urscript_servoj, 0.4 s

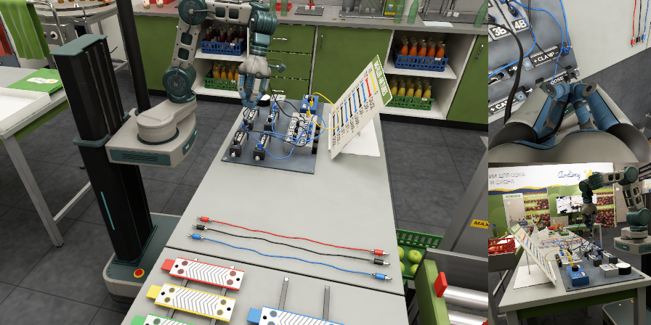R joints -71 65 10 96 70 72 96, 405 40 1054, -13 -30 -94, -91 -34 23, 1, tips 0 -10 160, 11 0 161, 0 10 161, -10 0 161. Torso joints 568. Base. Camera 572 -1043 1584, -14 80 -59, 99 17 -1
servoj([-1.2422, 1.1431, 0.1738, 1.6751, 1.2152, 1.2568, 1.6820])
rq_move(253)
set_thumb([0.000, -0.010, 0.160])
set_index([0.011, 0.000, 0.161])
set_middle([0.000, 0.010, 0.161])
set_ring([-0.010, 0.000, 0.161])
set_torso([0.568])
set_base([0.000, 0.000, 0.0000])

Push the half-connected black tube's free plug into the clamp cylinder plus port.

servoj([-1.2327, 1.1570, 0.1360, 1.6858, 1.2253, 1.2468, 1.6499])
rq_move(255)
set_thumb([0.000, 0.007, 0.151])
set_index([-0.012, 0.000, 0.148])
set_middle([0.000, -0.013, 0.148])
set_ring([0.013, 0.000, 0.148])
set_base([0.000, 0.000, -0.0002])
